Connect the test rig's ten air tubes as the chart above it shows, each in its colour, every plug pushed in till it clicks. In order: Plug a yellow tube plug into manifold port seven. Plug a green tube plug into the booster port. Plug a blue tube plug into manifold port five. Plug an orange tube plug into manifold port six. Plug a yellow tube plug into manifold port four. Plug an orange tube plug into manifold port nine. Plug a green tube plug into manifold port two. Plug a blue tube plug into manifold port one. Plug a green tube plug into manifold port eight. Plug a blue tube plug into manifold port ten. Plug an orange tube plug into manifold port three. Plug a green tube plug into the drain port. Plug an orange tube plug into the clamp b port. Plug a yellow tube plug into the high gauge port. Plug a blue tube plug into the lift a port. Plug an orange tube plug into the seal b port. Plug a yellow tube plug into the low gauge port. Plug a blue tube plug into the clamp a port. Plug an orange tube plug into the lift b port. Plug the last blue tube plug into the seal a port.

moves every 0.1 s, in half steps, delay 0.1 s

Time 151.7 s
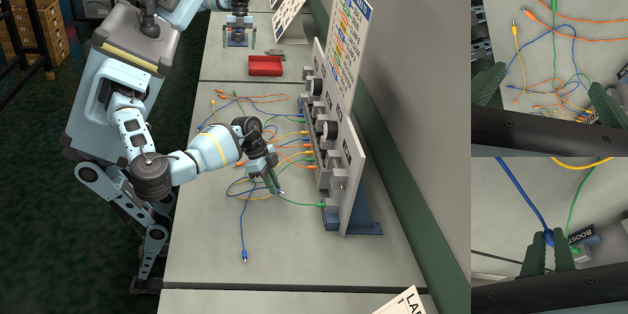C538 R536708479545587479541500591012e450667442 L505672663499594465600500499110e446648722

R579502571500450500500
R578510555500464500500e557510536
R573516541500476498500
R558516526500484498500
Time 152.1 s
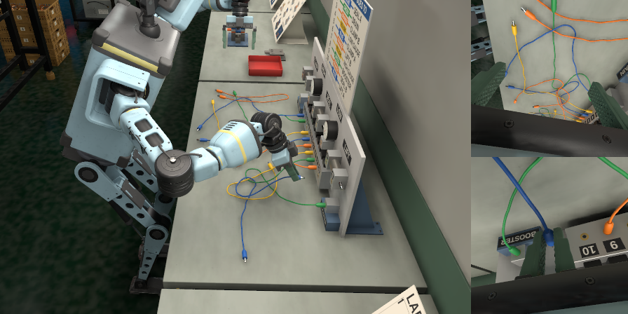C538 R553709493550587496508500600012e463671450 L505672663499594465600500499110e446648722

R541514515500490500500
R523510508500494500500
R510506503
hold
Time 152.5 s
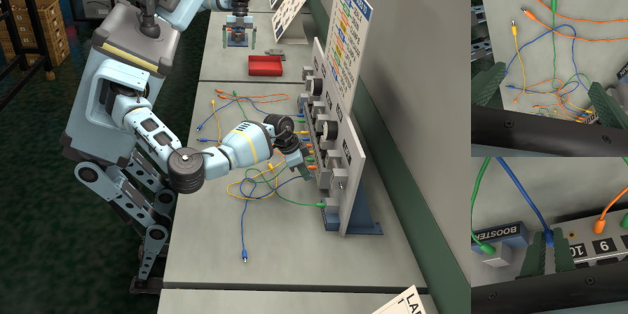C538 R561711497550586499500500600012e470673456 L505672663500594465600500499110e446648722

hold
hold
R500504506
R503510516
R504514524
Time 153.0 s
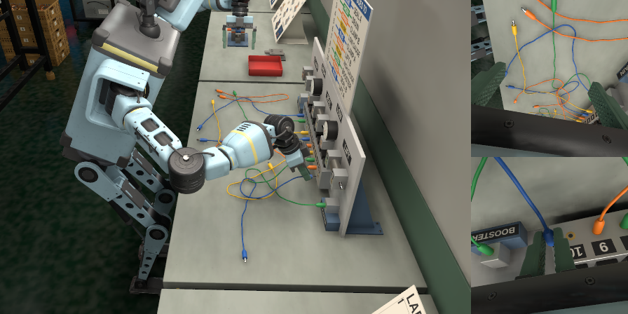C538 R562712498550586499501500600012e471673456 L505672663500594465600500499110e446648722

R504516526
R504514524
R505512520502500500500
R507508514
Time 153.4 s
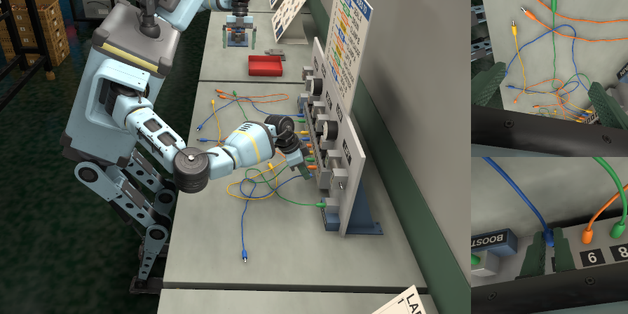C538 R563715503550586499501500600012e473675459 L505672663499594465600500499110e446648722

R509506507
R510502503
R510500501
R512500501
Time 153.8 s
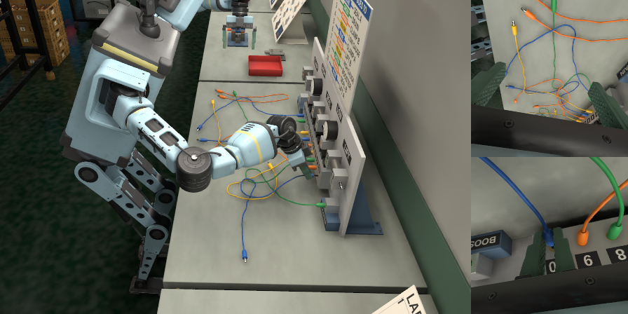C538 R565717504550587500501500600012e475676461 L505672663500594465600500499110e446648722

R514500499
R516500499
R520500499500500500500
R520500499
